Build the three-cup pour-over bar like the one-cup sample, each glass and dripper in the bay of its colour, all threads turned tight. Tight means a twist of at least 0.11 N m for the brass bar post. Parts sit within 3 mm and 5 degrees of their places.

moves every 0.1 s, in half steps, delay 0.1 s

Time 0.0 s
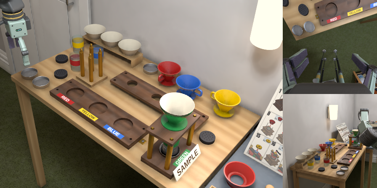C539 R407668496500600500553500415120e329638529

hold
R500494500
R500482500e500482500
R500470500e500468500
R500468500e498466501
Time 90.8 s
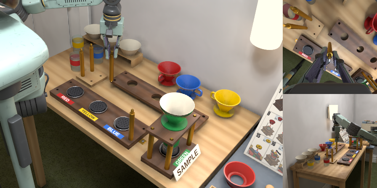C539 R484681528500600501600500497016e396636524

R549498414500462500500e559502517
R550498412500460500500e563494512
R550496416498460499500e570500512
R550494416498462499500e576508512
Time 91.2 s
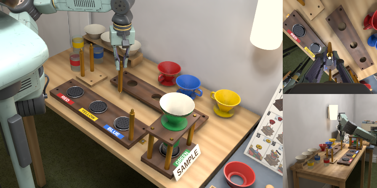C539 R494681510500600501597500525016e408635527

R549496414499462498500e581504507
R551496413500460500500e585498502
R550496412500460500500e588498497
R549496414500460500500e592506496
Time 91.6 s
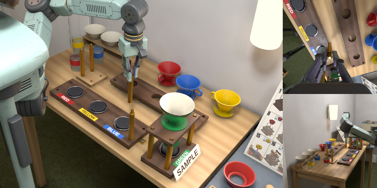C539 R505680492500600501587500550016e424636529

R547496421499462498500e581496486
R542496426498466499500e574496484
R532498443500474500500e563504487
R521498463500484500500e543508492
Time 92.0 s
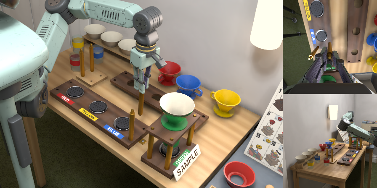C539 R514679476500600500570500571016e441635526

R510498485499492498500
hold
hold
hold
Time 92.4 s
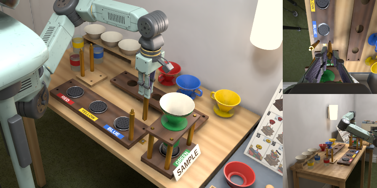C539 R517679471500600500565500576016e447636525

R500510500
R498522501
R500538500
R501546502
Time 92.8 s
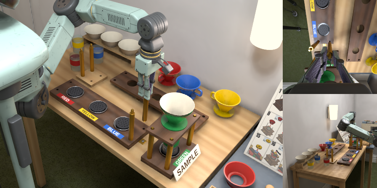C539 R517680471500600500565500576016e447637525

R500542500
R500528500
R500520500
R500514500
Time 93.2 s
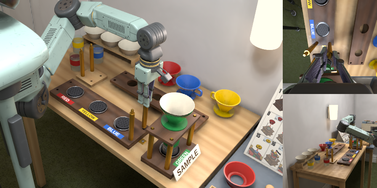C539 R517689471500600500565500576016e447640527

R500508500
R500502500
hold
hold
R500502500500540500500
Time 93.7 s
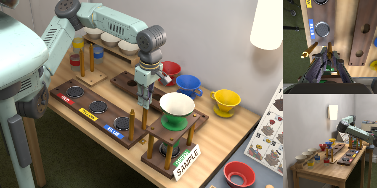C539 R517691471500600500565500576016e447641527

R500502500500582500500
R500502500500604500500
R500502500500608500500
R500502500500606500500e509516502
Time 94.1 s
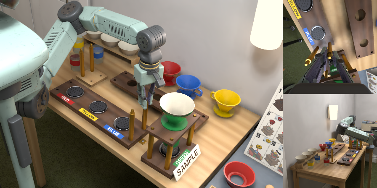C539 R517691471500600500592499540016e450646529

R500502500500608500500
R500502500500604500500e498494499
R500502500501604502500e502500499
R500502500500604500500e496492499
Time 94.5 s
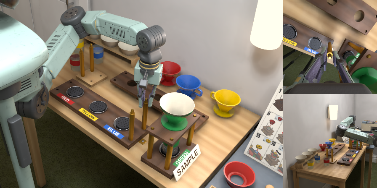C539 R517691471501600500594499467016e451649529

R501502502500606500500e504504499
R501502502500606500500e500500500
R500502500500604500500e502502499
R500502500500604500500e499496498
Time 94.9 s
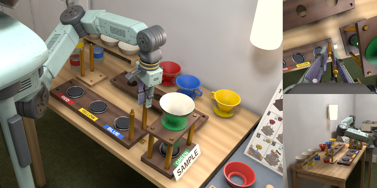C539 R517691471500600500547500412016e451649529

R501502502502604499500e500500500
R501502502500606500500
R501502502500598500510
R500502500500562500500
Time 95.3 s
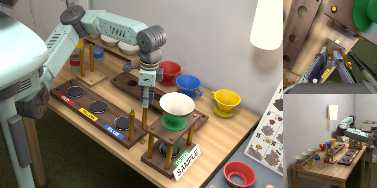C539 R517691471500600500475500403016e451650529

R500502500
hold
hold
R500500500500500500500
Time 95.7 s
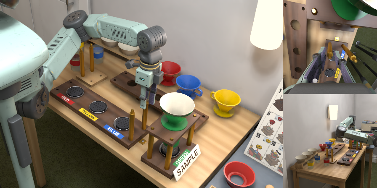C539 R517691471500600500450500414026e453654530

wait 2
R500500500500454500500e489474497
R500500500500408500500
R500498500502384499500
R500500500500382500500
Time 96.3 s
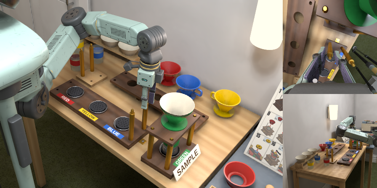C539 R517691471500600500477500403026e451650529

R500500500500384500500
R500500500500384500500e490474492
R500500500500384500500e492482494
R500500500500382500500e498500501
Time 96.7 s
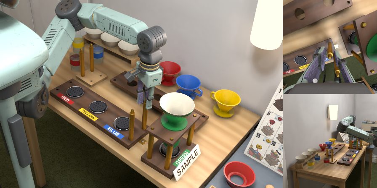C539 R517691471500600500548500412026e448641527

R501500502499384498500e498500501
R502500499499384498500e501504502
R500500500500382500500e501504502
R500500500500384500500e502500499
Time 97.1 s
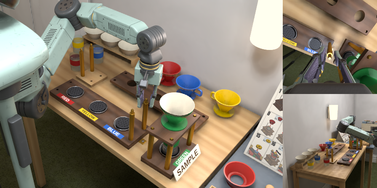C539 R517691471500600500599500486026e447640527

R500500500500384500500e502506501
R500500500500384500500e498494499
R502500499500382500500e500500500
R500500500500384500500e498494499
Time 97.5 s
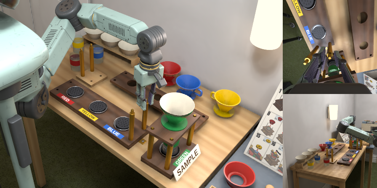C539 R517691471500600500584500555026e447641527

R500500500500384500500e501504502
R500500500500382500500e501504502
R502500499500382500500e499502502
R500500500500382500500e502504501
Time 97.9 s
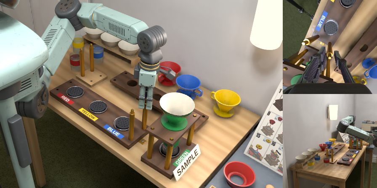C539 R517691471500600500506500600026e448641527

R500500500500382500500e498494499
R500500500500382500500e500500500
R500500500500384500500e499496498
R500500500500382500500e502502499
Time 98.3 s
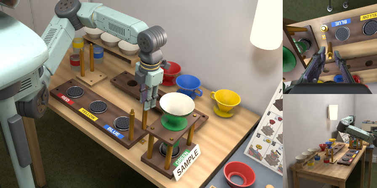C539 R517691471500600500431500572026e447640527

R500500500500382500500e502506501
R500500500500384500500e500500500
R500500500500384500500
R500500500500392500500e485458483
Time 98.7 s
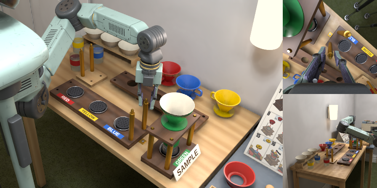C539 R517691471500600500400500497026e447641527

R500498500500430500500
R500500500500472500500
hold
R500500500500500500474
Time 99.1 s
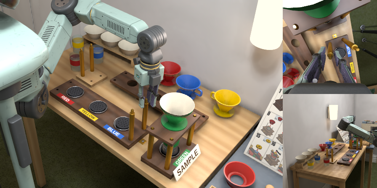C539 R517691471500600500415500448026e445635525

hold
R500500500
hold
hold
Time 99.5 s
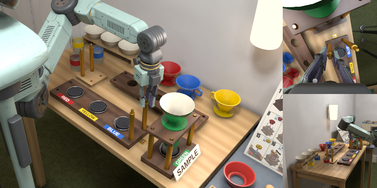C539 R517691471500600500415500447017e445635525

hold
hold
hold
R502500501500546500500
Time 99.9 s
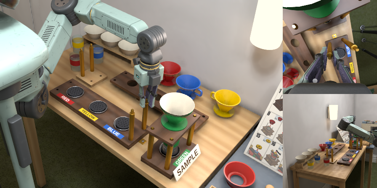C539 R517691471500600500415500447016e445635525

R502500501500592500500
R502500501500618500500e524556518
R502500501500618500500
R502500501499618498500
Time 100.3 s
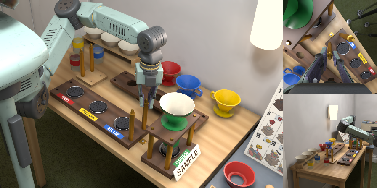C539 R517691471499600500400499496016e448641527

R502500501499618498500
R504500501499618498500e509522504
R504500501500620500500e500498500
R504500501500618500500e500498500
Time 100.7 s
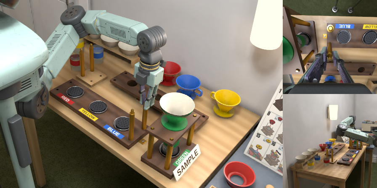C539 R517691471500600500422500563016e451649529

R504500499499620498500e500500500
R504500499499620498500e502506501
R504500499499620498500e500500500
R502500499499620498500e499506502
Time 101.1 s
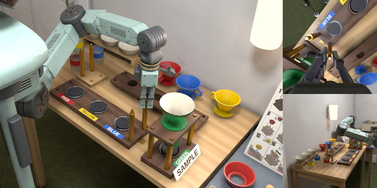C539 R517691471499600500494500600016e451649529

R502500499500620500500e500500500
R502500499500620500500e502506501
R502500499500620500500e498492499
R502500499498618501500e500502500
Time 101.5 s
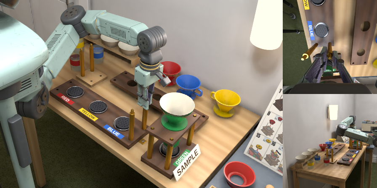C539 R517691471500600500570500572016e451650529

R502500499498618501500e498494499
R502500499500616500500
R502500499500620500500e500498500
R502500499500618500500e502506501
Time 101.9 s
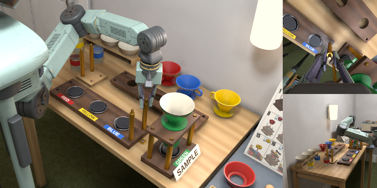C539 R517692471500600500599500486016e451650529

R502500499500618500500e498492499
R502500499500618500500e498498501
R502500499500616500500e496492499
R502500499500618500500e501504502
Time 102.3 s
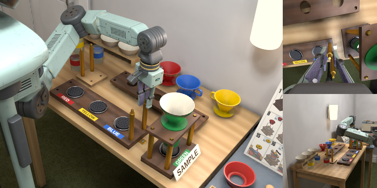C539 R517692471500600500565500424016e451649529

R502500499500618500500e498498501
R502500499500620500500
R502500501500610500510e510528506
R502500501500572500500
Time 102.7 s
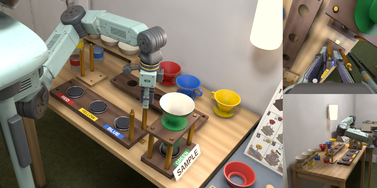C539 R517692471500600500487500401016e452650529

hold
hold
hold
hold
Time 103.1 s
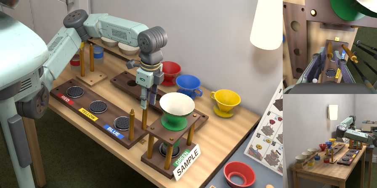C539 R518692471500600500448500415026e453653529

R500500500500454500500
R500500500500408500500
R498500501500382500500
R499500498499384498500
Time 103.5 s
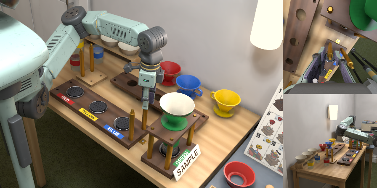C539 R518692471500600500486500401026e452650529

R500500500499382498500e476448488
R500500500500384500500e486470494
R500498500500382500500e491482496
R500500500498382501500e498500501
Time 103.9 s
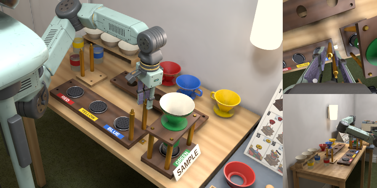C539 R517692471500600500563500423026e448641527

R500500500500382500500e496498501
R500500500500382500500e501504502
R500500500500384500500e501506502
R500500500500384500500e500500500
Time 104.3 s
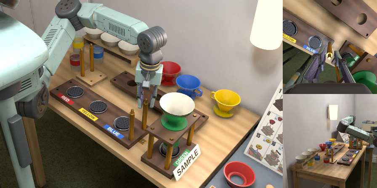C539 R517692471500600500599500485026e448641527

R500500500500382500500e502506501
R500500500500384500500e498494499
R500500500500380500500e500500500
R500500500502382499500e496496501
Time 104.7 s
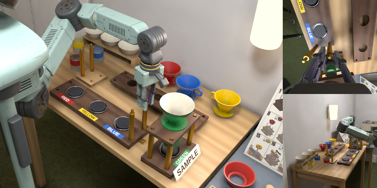C539 R517692471500600500572500570026e448641527

R500500500500382500500e501504502
R500500500500384500500e502504501
R500500500500382500500e500500500
R500500500500384500500e499498498
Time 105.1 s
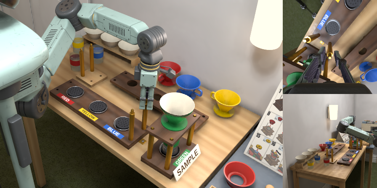C539 R517692471500600500496500600026e448641527

R500500500500382500500e497492497
R500500500500382500500e501504502
R500500500500382500500e500500500
R500500500500382500500e502504501
